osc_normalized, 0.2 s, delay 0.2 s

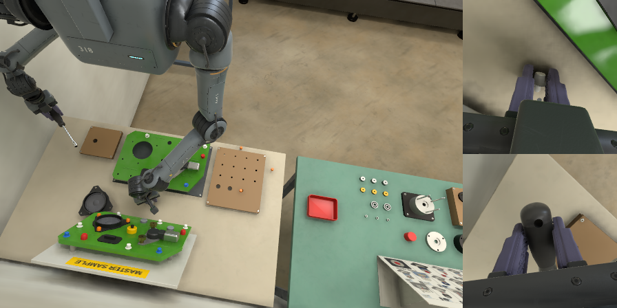R 54 -465 137, -1 0 -100, -75 66 0, 33. L 333 24 8, 0 0 -100, -55 83 0, 18. Base. Camera 544 358 1135, -40 -1 -92, -16 99 5

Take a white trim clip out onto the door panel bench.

[0.000, 0.000, 0.000, 0.000, 0.000, 0.000, 0.97, 0.003, 0.260, 0.038, 0.000, 0.000, 0.000, 0.99, 0.000, 0.000, 0.000]
